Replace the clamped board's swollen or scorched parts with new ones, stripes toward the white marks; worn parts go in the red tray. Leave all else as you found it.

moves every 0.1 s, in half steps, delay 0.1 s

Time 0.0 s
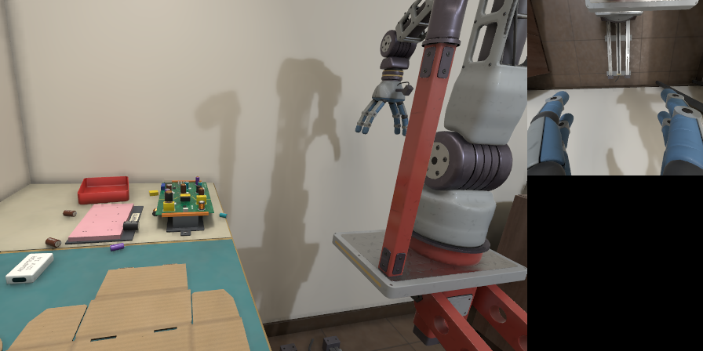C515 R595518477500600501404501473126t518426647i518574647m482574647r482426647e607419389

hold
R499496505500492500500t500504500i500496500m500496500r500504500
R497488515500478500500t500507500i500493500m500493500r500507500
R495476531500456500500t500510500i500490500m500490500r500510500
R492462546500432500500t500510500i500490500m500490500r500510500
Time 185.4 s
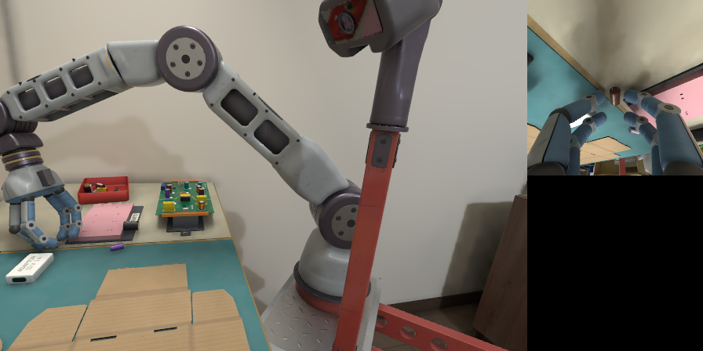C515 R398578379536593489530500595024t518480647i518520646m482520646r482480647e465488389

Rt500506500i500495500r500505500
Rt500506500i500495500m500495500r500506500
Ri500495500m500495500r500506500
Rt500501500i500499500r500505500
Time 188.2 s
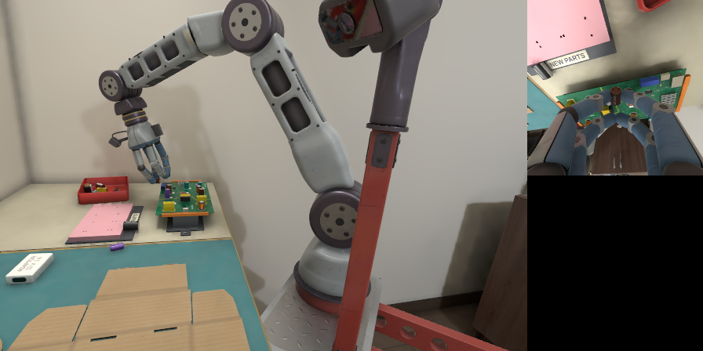C515 R431559441536593502494500600010t518488647i518515647m482508644r482494644e491467410

R557500608501482497500
R556500607501482497500
R553500599502482499500
R549500587500484500500
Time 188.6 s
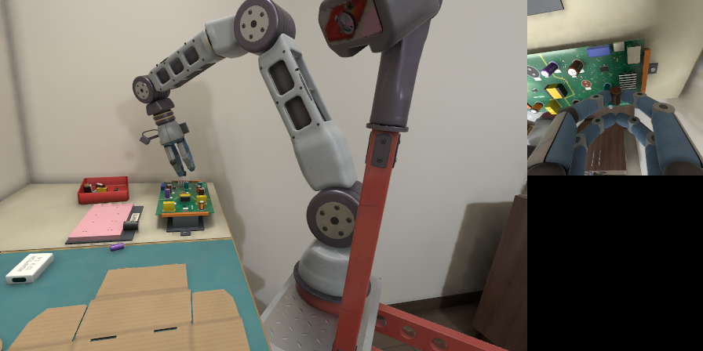C515 R443559464537593507481500598010t518488647i518515647m482508644r482494644e497465417

R538506568500488500500
R527514549502492499500
R513520527502494499500
R504524511
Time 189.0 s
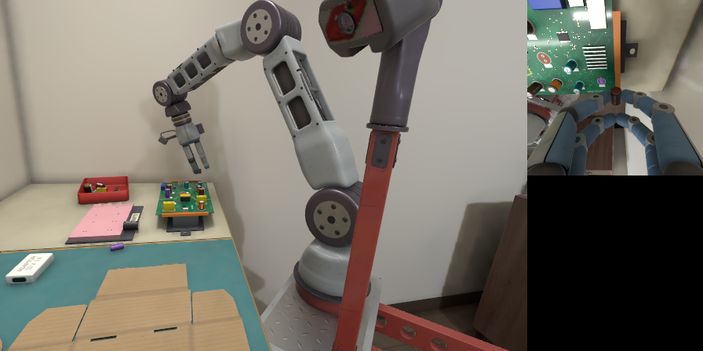C515 R451561478536593510473500596010t518488647i518515647m482508644r482494644e500465422

R501516502
R500506500
hold
hold
hold
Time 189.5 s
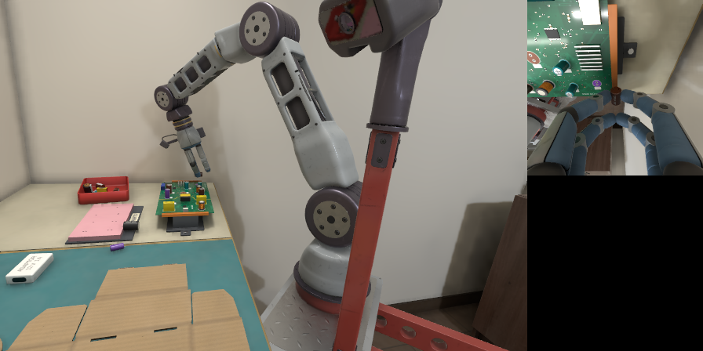C515 R451563479536593510472500596010t518488647i518515647m482508644r482494644e500466423

R502510499
R504518500
R503518501
R501512502502500499500
R500508500
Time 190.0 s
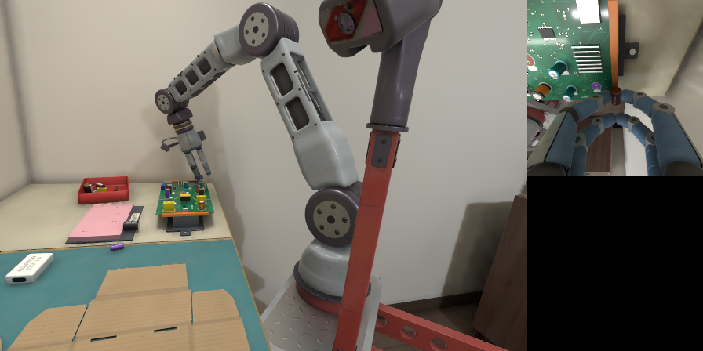C515 R451566479536593510472500596010t518488647i518515647m482508644r482494644e499466424

hold
hold
R502502499498500504500t500503499i500494498m500499500r500501500
R502502499497500506500t500499500i500499500m500499500r500501500
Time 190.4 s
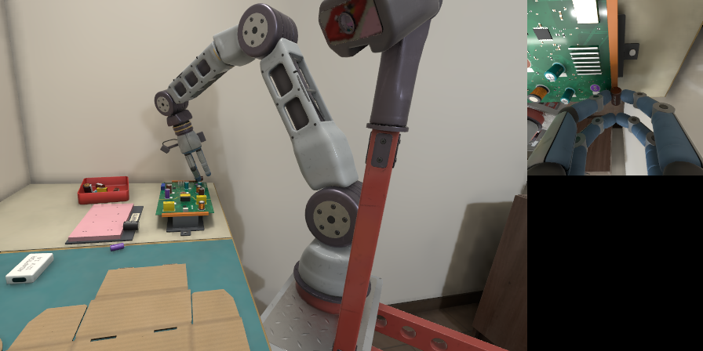C515 R451567479537592511472500596010t518489647i518515647m482508644r482494644e499467424

R503502501497500506500i500501500m500501500r500499500
R501502502499500505500
R500502500499500505500t500499500i500501500m500502500r500498500
R500502500498500508500t500501500i500499500m500500499r500500499
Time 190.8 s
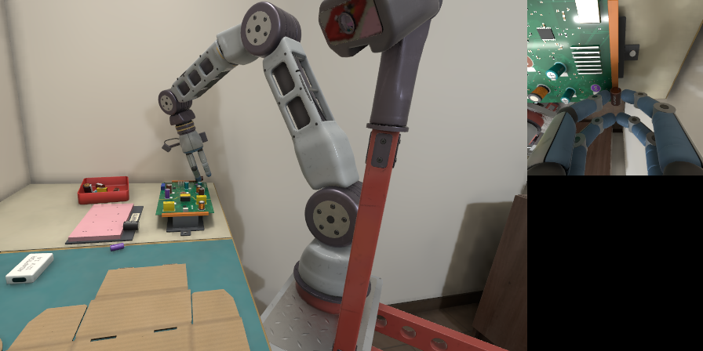C515 R452567479533594509472500596013t518487647i518516647m482508645r482493644e501466424

R504502502494502513500t500497500i500503500m500503500r500497500
R508500502487506521500t500492499i500507499m500508501r500492501
R511504503481508534500t500491499i500509499m500510502r500489502
R514506504476510549500t500495500i500504500r500490503
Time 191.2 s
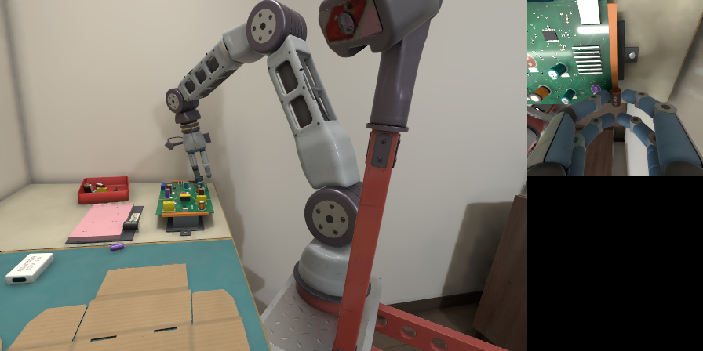C515 R452567479523597504474502596019t518484647i518519647m482511644r482490644e504464424

R514510504472510558500t500499500i500500501m500505501
R511510503470512564500i500497500m500503501r500496501
R511512503470512567500
R511514503470512567500
